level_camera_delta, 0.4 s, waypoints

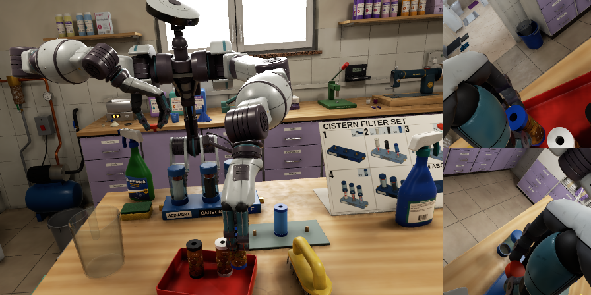R -244 229 1023, 10 99 -3, 93 -8 37, 21, tips 21 35 153, 29 78 155, 6 74 155. L 9 393 583, -1 100 0, 12 0 99, 26, tips 22 -32 153, 30 -81 155, 6 -75 154. Base. Camera 522, -2 31 95, 100 7 0

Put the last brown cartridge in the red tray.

R500500500500500500485t501508498i500494498m500499500 L502511501500500500485t502483496i499512497m500505498 B500500500
